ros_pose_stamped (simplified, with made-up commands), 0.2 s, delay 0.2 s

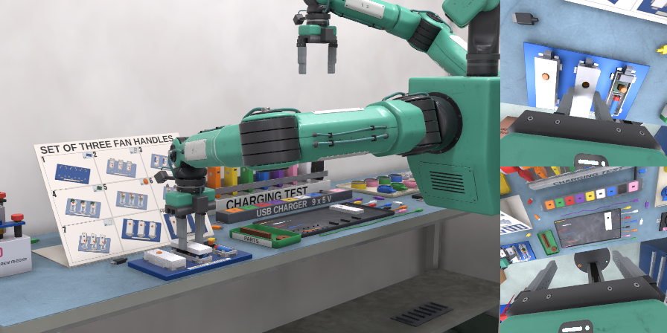R 536 36 1236, 0 0 -100, 0 -100 0, 110. L 449 555 848, 1 0 -100, 1 -100 0, 37. Base. Camera -766 1495 1255, 73 -67 -15, -68 -73 0
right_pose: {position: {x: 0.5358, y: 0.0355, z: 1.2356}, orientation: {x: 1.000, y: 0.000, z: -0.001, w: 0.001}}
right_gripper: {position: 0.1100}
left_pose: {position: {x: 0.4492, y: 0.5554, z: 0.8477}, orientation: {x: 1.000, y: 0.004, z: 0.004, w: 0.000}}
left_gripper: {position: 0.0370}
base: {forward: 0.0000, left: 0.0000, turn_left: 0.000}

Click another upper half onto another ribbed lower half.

right_pose: {position: {x: 0.5358, y: 0.0357, z: 1.2356}, orientation: {x: 1.000, y: 0.000, z: -0.001, w: 0.001}}
left_pose: {position: {x: 0.4510, y: 0.5556, z: 0.8449}, orientation: {x: 1.000, y: 0.004, z: 0.004, w: 0.000}}
left_gripper: {position: 0.0004}
base: {forward: 0.0001, left: 0.0001, turn_left: 0.000}
